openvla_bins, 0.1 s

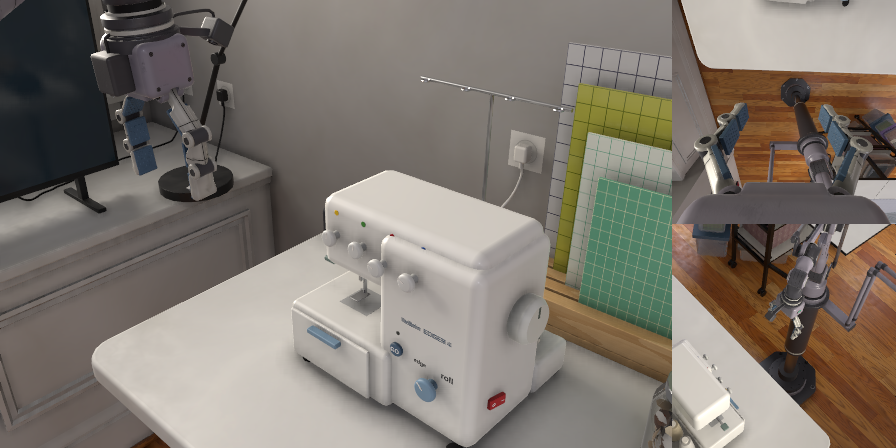R -167 -48 690, 8 87 48, 72 28 -63, 92. Camera 1487, -3 -89 -46

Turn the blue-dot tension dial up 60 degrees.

136 133 132 134 128 115 202
